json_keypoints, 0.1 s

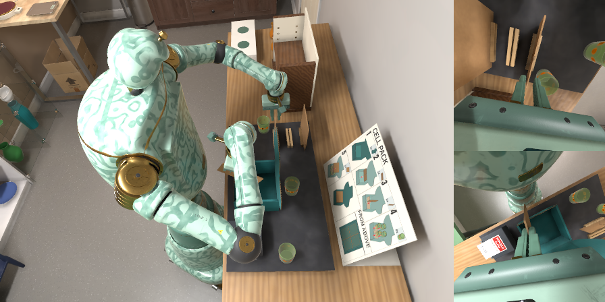R 256 -62 272, -21 13 -97, 25 96 8, 2. L 432 279 121, 1 -1 -100, -100 0 -1, 16. Base. Camera 351 -621 1158, -10 57 -81, 99 1 -12
{"right": {"points": [281.6, -78.0, 388.1, 253.2, -72.6, 271.1, 258.7, -51.5, 272.8]}, "left": {"points": [430.4, 280.2, 240.9, 413.4, 279.1, 120.7, 449.6, 279.1, 121.0]}, "base": [0.0, 0.0, 0.000]}

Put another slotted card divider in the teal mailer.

{"right": {"points": [266.0, -91.7, 360.3, 258.7, -97.3, 240.2, 261.3, -77.5, 240.8]}, "left": {"points": [429.9, 280.4, 241.2, 413.1, 279.2, 121.0, 449.3, 279.1, 121.4]}}
